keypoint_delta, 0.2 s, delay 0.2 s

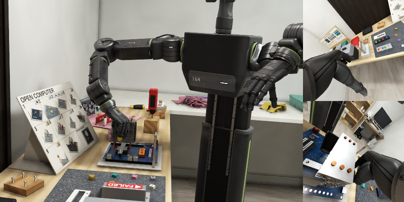R -95 407 1260, -1 100 0, 95 0 -32, 8, tips 13 25 104, 13 53 105, 6 38 53, -9 36 47, -18 35 43. L 283 162 829, 0 100 0, 90 0 44, 81, tips 13 10 103, 18 -89 104, 3 -90 105, -11 -90 102, -24 -88 86. Base. Camera 513, 1 20 98, 100 -6 0

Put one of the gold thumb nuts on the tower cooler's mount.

R502515498511500497495500502t501514496i502486496m500500500r500499501l500500500 L500500500 B500500500
